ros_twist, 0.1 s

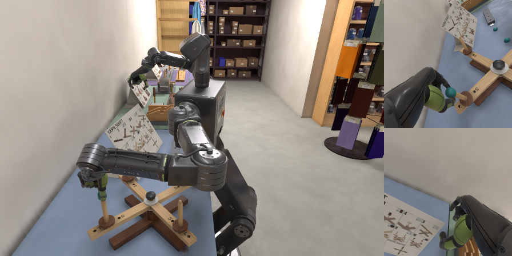R 461 -263 375, 1 1 -100, 100 0 1, 39, tips 15 10 115, 15 84 115, 6 43 74, -10 41 66, -21 39 60. L 234 470 241, 0 -1 -100, -71 71 -1, 13, tips 15 -27 124, 15 -65 125, 7 -45 63, -10 -43 56, -22 -42 51. Base. Camera -213 1007 772, 24 -88 -42, -96 -27 1

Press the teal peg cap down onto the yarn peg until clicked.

right_twist: {linear: {x: 0.000, y: 0.000, z: 0.000}, angular: {x: 0.00, y: 0.00, z: 0.00}}
right_gripper: {position: 0.039}
right_thumb: {thumb_x: 0.000, thumb_y: 0.000, thumb_z: 0.000}
right_index: {index_x: 0.000, index_y: 0.000, index_z: 0.000}
right_middle: {middle_x: 0.000, middle_y: 0.000, middle_z: 0.000}
right_ring: {ring_x: 0.000, ring_y: 0.000, ring_z: 0.000}
right_little: {little_x: 0.000, little_y: 0.000, little_z: 0.000}
left_twist: {linear: {x: -0.003, y: -0.001, z: 0.030}, angular: {x: 0.00, y: 0.00, z: 0.00}}
left_gripper: {position: 0.000}
left_thumb: {thumb_x: 0.000, thumb_y: 0.000, thumb_z: 0.000}
left_index: {index_x: 0.000, index_y: 0.000, index_z: 0.000}
left_middle: {middle_x: 0.000, middle_y: 0.000, middle_z: 0.000}
left_ring: {ring_x: 0.000, ring_y: 0.000, ring_z: 0.000}
left_little: {little_x: 0.000, little_y: 0.000, little_z: 0.000}
cmd_vel: {linear: {x: 0.000, y: 0.000}, angular: {z: 0.00}}
